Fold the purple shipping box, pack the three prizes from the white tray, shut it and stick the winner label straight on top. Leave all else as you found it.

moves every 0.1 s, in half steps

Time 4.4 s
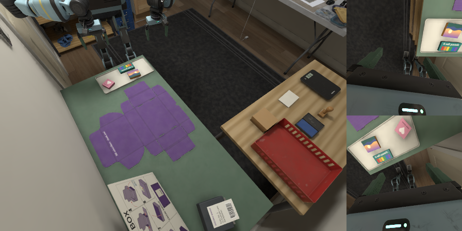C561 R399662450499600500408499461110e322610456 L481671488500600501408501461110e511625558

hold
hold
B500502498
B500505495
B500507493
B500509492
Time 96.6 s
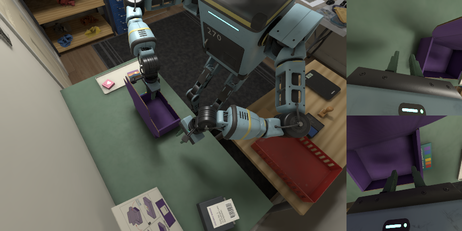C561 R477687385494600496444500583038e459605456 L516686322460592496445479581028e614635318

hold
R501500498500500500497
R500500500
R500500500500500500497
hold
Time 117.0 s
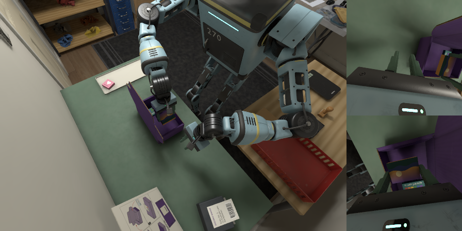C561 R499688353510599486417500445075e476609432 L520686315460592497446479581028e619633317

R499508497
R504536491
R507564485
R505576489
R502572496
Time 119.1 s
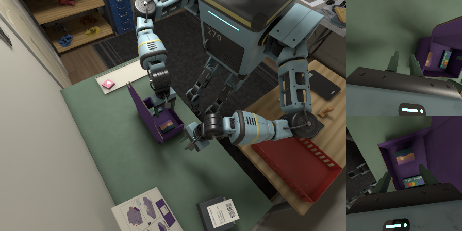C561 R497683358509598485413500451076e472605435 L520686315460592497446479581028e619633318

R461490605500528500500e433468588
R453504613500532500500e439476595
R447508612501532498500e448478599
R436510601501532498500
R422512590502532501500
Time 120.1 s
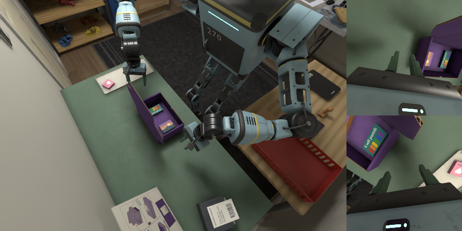C561 R454687404499598482400501507076e452599482 L520686315460592497446479581028e619633317

R389516550502530501500
R390514549500532500500
R389516546499530502500
R389518546499530502500e500514515
R389518546500530500500e500514504
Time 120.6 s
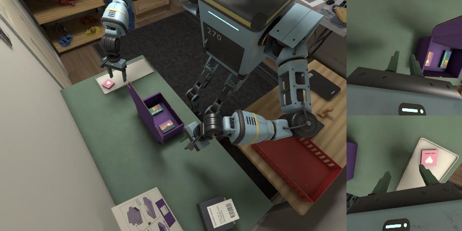C561 R423692417494598483406500535076e451604491 L520686315460592497446479581028e619633318

R387516545500530500500
R395516542502528501500
R436508526499518502500
R479502508
hold
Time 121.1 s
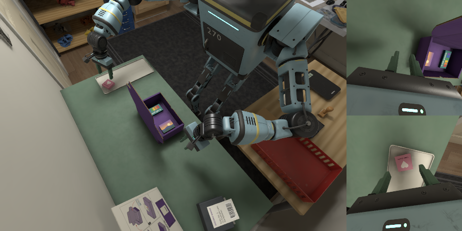C561 R406695424492598485413500550076e451609490 L520686315460592497446479581028e619633318

hold
R500500500
hold
R499520497500500500497
R498552495
R497572492500502500497
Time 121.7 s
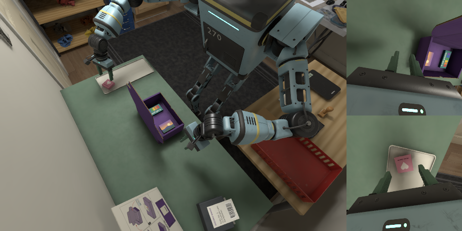C561 R405700424491598485413500550073e452612488 L521686315460592497446479581028e619633318

R495570491e506540463
R494556493
R497540497
R500524500
hold
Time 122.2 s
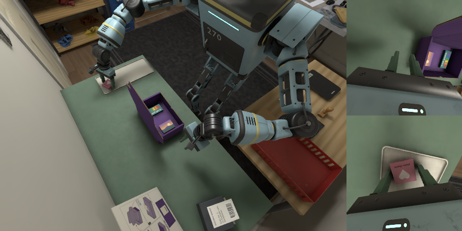C561 R405713422491598485414500551071e453620482 L520686315460592497446479581028e619633318

R500502500500500500497
R500500500
hold
R500500500500500500497
hold
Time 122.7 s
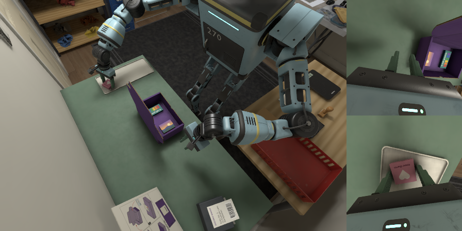C561 R405713422491598485414500551065e453620482 L520686315460592497446479581028e619633318

R500500500500500500497
hold
R500500500500500500497
hold
R500500500500500500497
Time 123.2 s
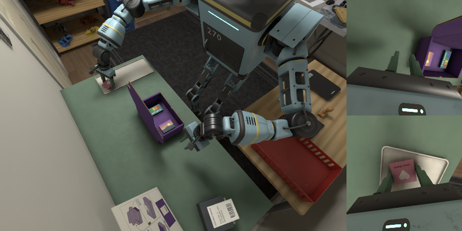C561 R405713422491598485414500551059e453620482 L520686315460592497446479581028e619633318

hold
R500500500500500500497
hold
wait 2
R500476500
R503448499500498500500
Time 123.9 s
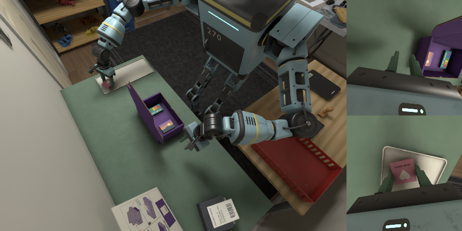C561 R405710422491598485414500551055e453619482 L520686315460592497446479581028e619633318

R516422494500494500500
R538414489500488500500e491438535
R571430475500478500500e494442528
R600462464503470499500e498460514
R615476460503466499500e499472502
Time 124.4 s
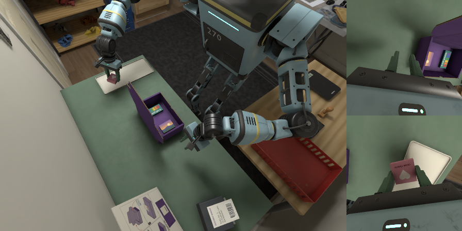C561 R422693416494599484406500534055e451606490 L520686315460592497446479581028e619633317

R616478458500464500500e500476496
R614476457498464499500e501478489
R615478460501464498500e501484478
R614474457500466500500e503482470
R611476454500466500500e504484458
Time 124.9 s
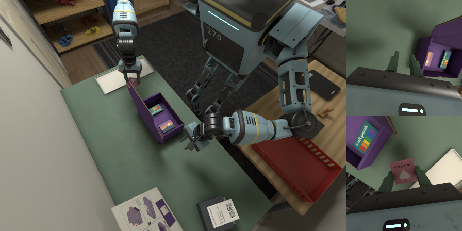C561 R453687405499598482400499501055e451600486 L520686315460592497446479581028e619633318

R607482448501464498500e506488443
R602482436501464498500e511492428
R590484423500464500500e517496420
R586488414500464500500e524502408
R579490409500466500500e531506404
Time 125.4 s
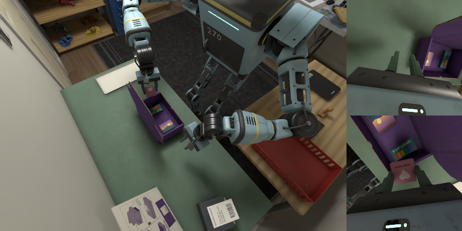C561 R479682385505599484405500468055e455598465 L520686315460592497446479581028e619633318

R573496408500466500500e537512405
R556520407498464499500e544528408
R535540415498466499500
R514534449500480500500
R503516484
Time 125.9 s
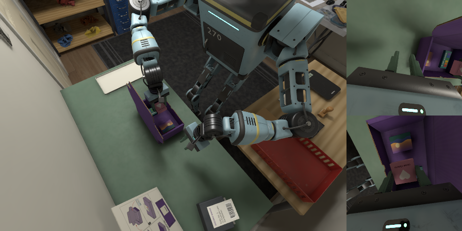C561 R490688365510599486417500444055e466605443 L520687315460592497446479581028e619633318

hold
R499500502498500499500
hold
hold
R504534495
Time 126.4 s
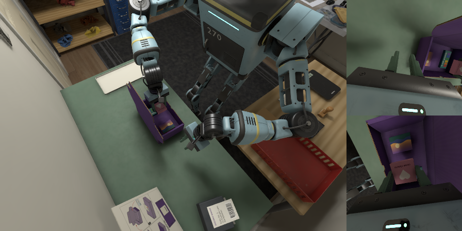C561 R490689365510598485417500444055e466606444 L520686315460592497446479581028e619633318

R509566489
R509578491
R502570495e516540485
R500570500
R499564502
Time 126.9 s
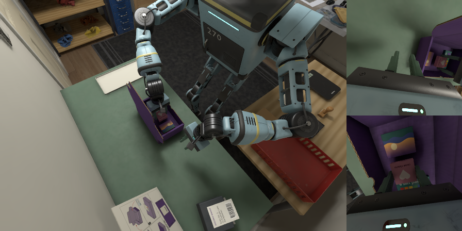C561 R491709364510598486417500444055e470618439 L520686315460592497446479581028e619633318

R500548500
R500530500500500500508
R500514500
hold
hold
hold
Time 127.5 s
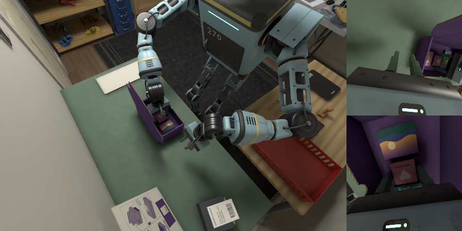C561 R491714364510598485417500444063e472623439 L520686315460592497446479581028e619633318

hold
R500466500 L510472518498512499512
R500426500e481448507 L515442535496524500500
R498400499e478430510 L498428543493540501500
R500404504500502500463e481436513 L477434546494556499500
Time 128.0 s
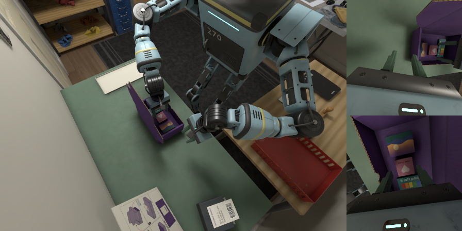C561 R491698364510598485417500445063e469614440 L521675322460592503466482592040e620629316

R495420511497514501500 L461434546494564499500
R487440518496528500500 L460434543491564500500
R484466526493544501500 L461434546491564500500
R482484529490556502500 L462432544490562502500
R482498534488562501500e481478533 L462434544491562500500
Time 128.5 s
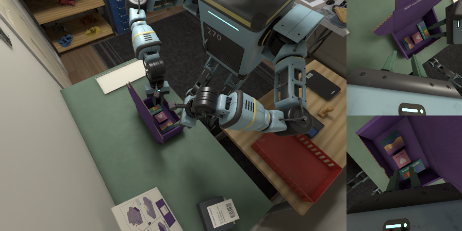C561 R488687370501597477402496479026e463602449 L510657334467592518524490596040e605623316

R479502537488566501500e484480530 L462434544491564500500e429462507
R479504537488566501500 L462434544493564501500
R479502537488564501500 L462432544493564501500
R479504537490564502500 L458440538491564500500
R477502536490566502500 L452446529490558502500
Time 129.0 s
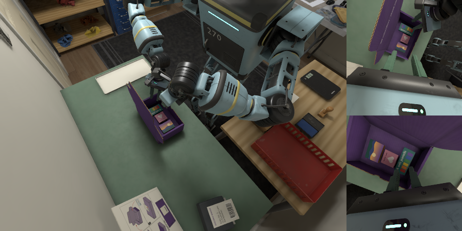C561 R482687380483594471408495538026e459600456 L499639345481594528575496566040e585613320

R479504537488566503500e493510516 L438460507495540502500
R480504535488564503500e494510513 L423474485497518501500
R481508527490560502500e498516505 L421488471498506499500
R482512520490556502500e500522500 L424496463
R481524513493538501500e501524498 L446500469
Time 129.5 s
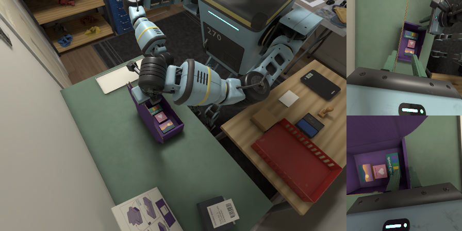C561 R477690388466591476442500581026e457604459 L480634340485594529584496555040e564603332

R478540505497518501500 L476502485499498502500
R476550495
R479554488
R478556486 L499502497
R478554486500498500474e508530488
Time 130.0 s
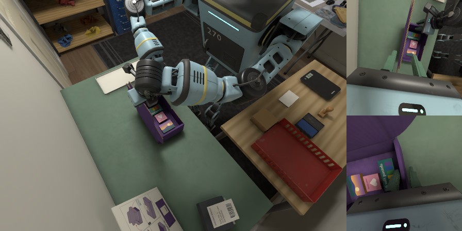C561 R470704385465591477445500584026e459613458 L479634339484594529583497555040e561602335

R483540490e506520492
Re503508497
hold
hold
hold
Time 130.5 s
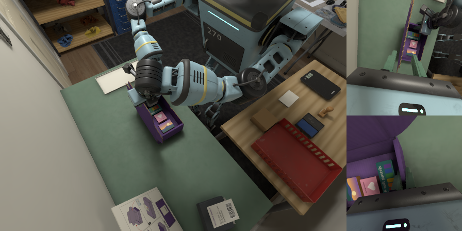C561 R469707384465591476444500583009e459616457 L479634339484594529583497555040e561602335

hold
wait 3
L498498499
hold
hold
L500504500
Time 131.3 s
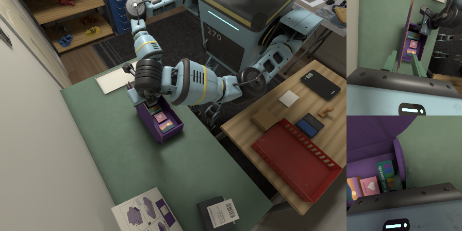C561 R469707384465591476444500583009e459616457 L479634339484594529583497555040e561602335

L497518503
L493534506499500502500
L491540509
L492542507
L490542507499500502500
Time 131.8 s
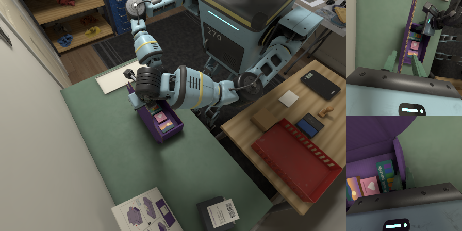C561 R469707384465591476444500583009e459616457 L477643341483594528583498555040e561607335

L490538507
L496522505
L499508502
hold
L498502499500500500460
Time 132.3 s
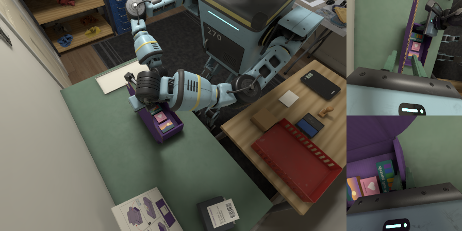C561 R469707384465591476444500583009e459616457 L476647342483594528583499555040e561610335

hold
hold
hold
hold
hold
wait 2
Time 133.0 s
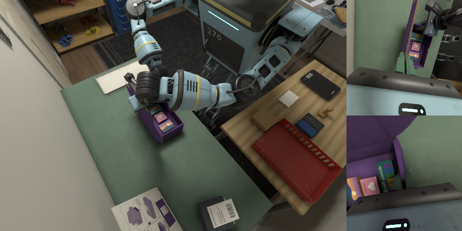C561 R469707384465591476444500583009e459616457 L476647342483594528583499555002e560610335

L505500502490500513500
L512500508481500527500e563518449
L520502509478500534500
L519502511475500535500
L517504510474500539500
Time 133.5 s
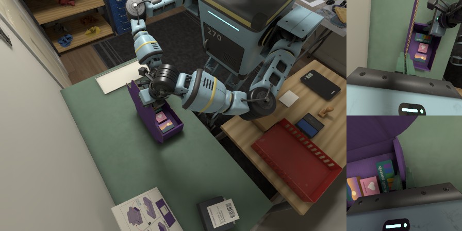C561 R469707384465591476444500583009e459616457 L479648344462591514580526553002e575615325

L515506507473500540500
L511508505473500540500
L509508504474500539500
L509510504474500539500
L506512501473500540500
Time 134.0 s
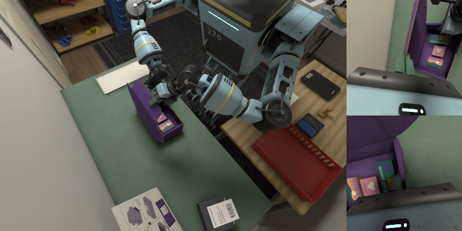C561 R469707384465591476444500583009e459616457 L483650347431572494564564542002e590623319

L504512500473500540500
L504514500474498539500
L499514497474498539500
L494516493474498539500
L488516488475500539500
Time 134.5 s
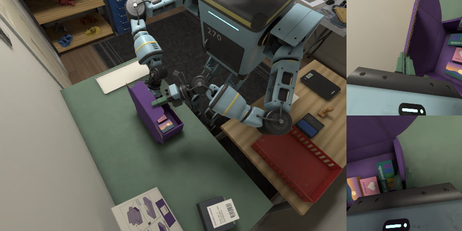C561 R469707384465591476444500583009e459616457 L484653347410539480535591523002e600638322

L483518484475498539500e522564530
L476520480476498538500
L468522474476498538500
L466524473478498534500
L469526472481496527500e491574562
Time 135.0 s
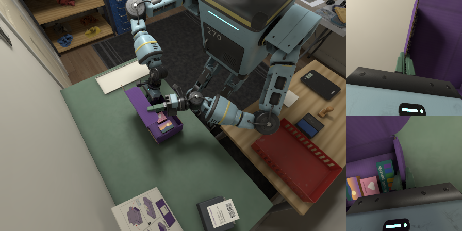C561 R469707384465590476445500583009e459616457 L477658343403500477500600500002e604657333

L469524472486496522500e485566566
L469528471489496519500e477552560
L469534471491494516500e468526541
L468538468492494512500e459502517
L477532474497494507500e468492503
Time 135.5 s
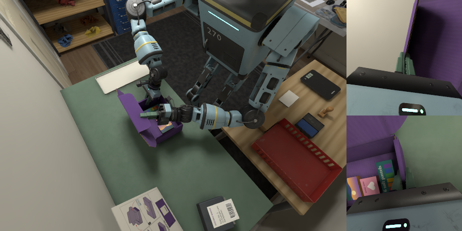C561 R469707384464590476445500584009e459616457 L469664338405478479480597487002e597667345

hold
L507508494505494494500
L523496504510494487500
L530486511512496483500
L538480517515498482500
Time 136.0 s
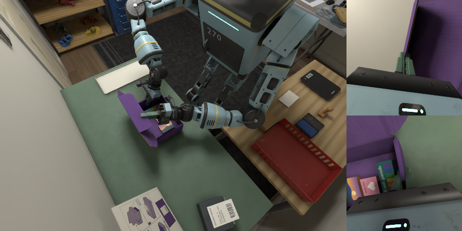C561 R469707384465590476444500583009e459616457 L471662339404484477486599490002e600668344

L546478523515498482500
L551480528514498480500
L553482529514500480500
L554486531516500479500
L554488531517500477500
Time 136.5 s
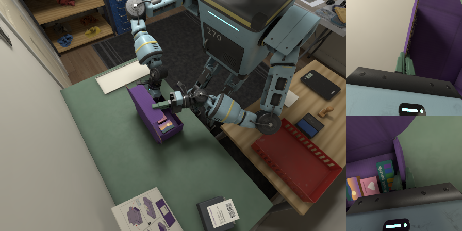C561 R469707384464590476444500583009e459616457 L484657348403506475505600503002e609658332

L538494522512500483500
L516498507505500494500
hold
hold
R498504504503500499517 L500500496500500500528
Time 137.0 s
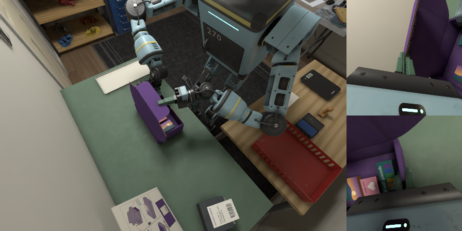C561 R469707384464590476444500583009e459616457 L489656351404515476513599508002e611655330

hold
R499504502
hold
L502502501
R510474507 L517498506
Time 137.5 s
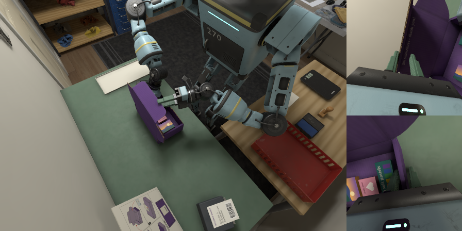C561 R469707385465591477444500583026e459616457 L490656351404515476513599508030e611654329

R524438515500500500514 L542494510500500500510
R528416521498496499500e486444522 L554492503507502494500
R523418526500492500500e485440528 L554496487514502484500
R508430526499478502500e485448544 L543498469522504477500e539430458
R492444523497460501500e480454563 L532504453528506469500
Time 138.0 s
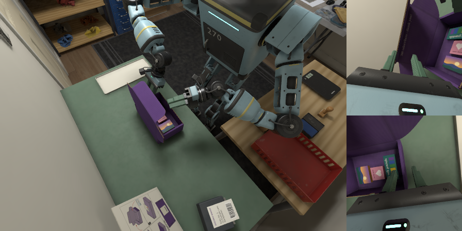C561 R474688390466590473438500578040e456603464 L502655349406526479523596517040e621646324

R481450522495452502500e481458575 L527504446532508464500
R479456521495454502500e486462575 L526504448532508464500
R480456519495456502500 L525500450530506468500
R482458520496456500500 L524504452530506468500
R482456520495456502500 L522504451530506468500
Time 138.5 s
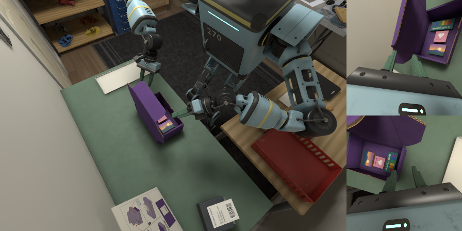C561 R469675396480588457411502545040e452593484 L509656334419558497552576540040e628624315

R480456519495456502500 L516504450531504466500e494470493
R479456521497454503500 L505508452532506464500e469500497
R477454520497450503500 L493510453534508463500e446506497
R476460513497450503500 L481514456534508465500
R474466504495454502500 L467512461530506468500
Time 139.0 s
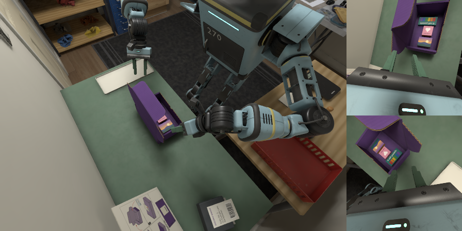C561 R463663401499586448400501503040e454586501 L509657321442578522574541553040e618621314

R472478498495456502500 L464514464528506469500
R470488489495462502500e494546508 L467510465523504473500
R470496480497466501500e490556493 L472512470520502476500
R469502477497468501500e490550478 L474512470520502476500
R460504467497462503500e491542461 L481508478515502482500
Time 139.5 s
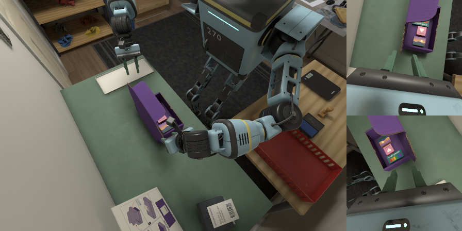C561 R455660398517584448405500469040e452596501 L501661313464583543583508555040e592619318

R448506454496452505500 L492502490
R457506459494458504500
R481506478
R495500496499496502500 L501500498500500500500
hold
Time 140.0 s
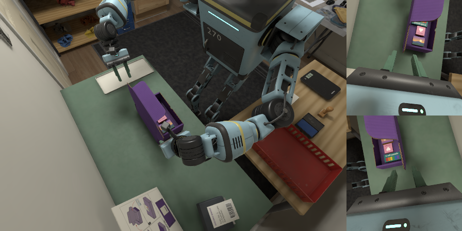C561 R447661390529583452417497445040e451602490 L500661311467583545583504555040e588618319

hold
R498502499500500500500
Re500522504
Re500538504
Re501542507
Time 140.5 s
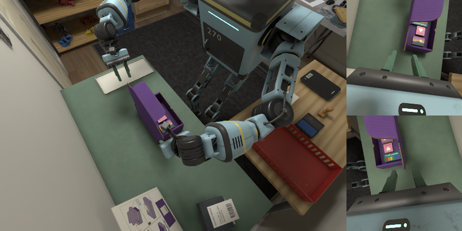C561 R447662390529583452417497445040e451606491 L500661311467583545583504555040e588618319

Re502540505
Re504540502
Re504540500
R500500500e505540498
Re507542499
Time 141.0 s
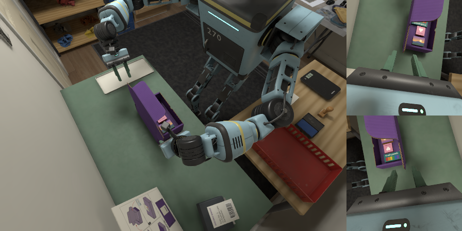C561 R447662390529583452417497445040e452617491 L500661311467583545583504555040e588619319

Re508540497
Re510540493
Re510542492
Re511540490
Re512542488
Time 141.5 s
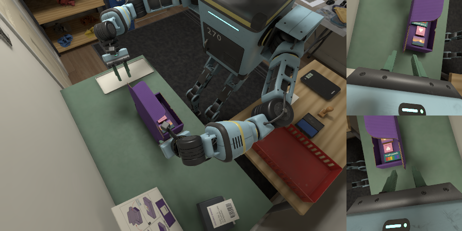C561 R447662390529583452416497445040e455628489 L500661311467583545583504555040e588618319

hold
Re506512496
hold
hold
hold
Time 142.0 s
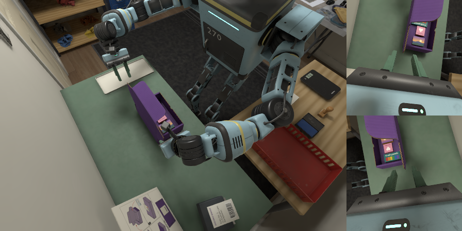C561 R447662390528583452416497445040e456632488 L500661311467583545583504555040e588618319

R505520489 L491520511
R512540479500502500500 L484540521501500498500
R514550474501504498500 L479550526
R512544475 L479544521
R507526484 L487528514
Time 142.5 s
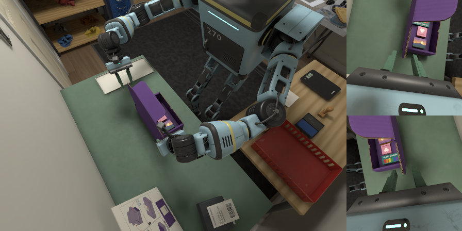C561 R449671385528583452415498447040e458636484 L496670316468583545583503555040e584623322

hold
R500500500
R499500502500500500460 L502500501500498500460
hold
hold
